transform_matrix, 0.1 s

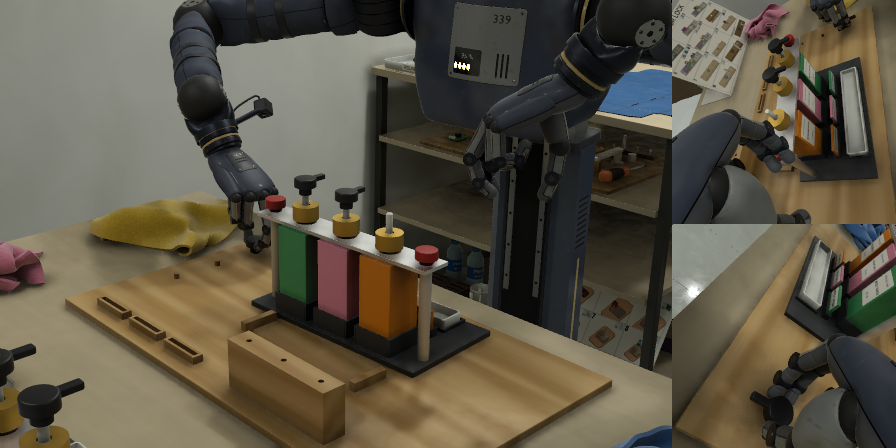R 428 -200 835, 0 -1 -100, 18 98 0, 18, tips 15 29 124, 25 61 125, 7 64 126, -10 40 58, -21 39 53. L 500 260 1027, 0 0 -100, -34 94 0, 42, tips 15 -18 124, 24 -75 125, 6 -75 125, -10 -40 66, -21 -39 60. Base. Camera 1445 732 1371, -74 -57 -35, -61 79 0
right matrix: -0.983 0.184 0.000 0.428 0.184 0.983 -0.005 -0.200 -0.001 -0.005 -1.000 0.835; gripper: 0.018; thumb: 0.015 0.029 0.124; index: 0.025 0.061 0.125; middle: 0.007 0.064 0.126; ring: -0.010 0.040 0.058; little: -0.021 0.039 0.053
left matrix: -0.941 -0.338 -0.004 0.500 -0.338 0.941 0.000 0.260 0.004 0.001 -1.000 1.027; gripper: 0.042; thumb: 0.015 -0.018 0.124; index: 0.024 -0.075 0.125; middle: 0.006 -0.075 0.125; ring: -0.010 -0.040 0.066; little: -0.021 -0.039 0.060
base: 0.000 0.000 0.000

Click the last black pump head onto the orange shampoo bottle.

right matrix: -0.983 0.184 0.000 0.427 0.184 0.983 -0.005 -0.200 -0.001 -0.005 -1.000 0.839; gripper: 0.003; thumb: 0.018 0.056 0.114; index: 0.022 0.048 0.120; middle: 0.005 0.049 0.119; ring: -0.010 0.041 0.057; little: -0.021 0.040 0.052
left middle: 0.005 -0.076 0.125
